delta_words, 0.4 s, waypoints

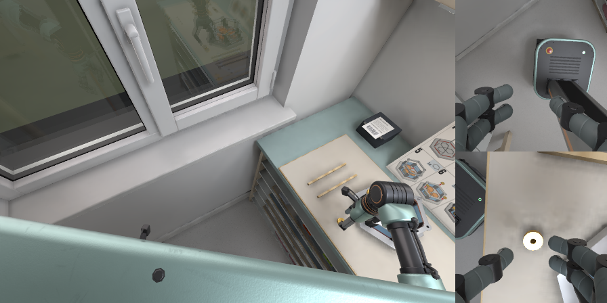R 411 761 186, 0 100 -1, 77 0 64, 36, tips 0 -27 145, 12 26 147, -12 26 147. L -226 719 48, 0 100 0, 99 0 -15, 38, tips 0 28 146, 12 -27 147, -12 -27 147. Base. Camera 826, 0 86 52, 100 0 0

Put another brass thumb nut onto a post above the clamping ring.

R right 1 down 37 away 1 cw 5 open 1t500500500i500500500m500500500 L right 0 close 1t500500500i500500500m500500500 B500500500
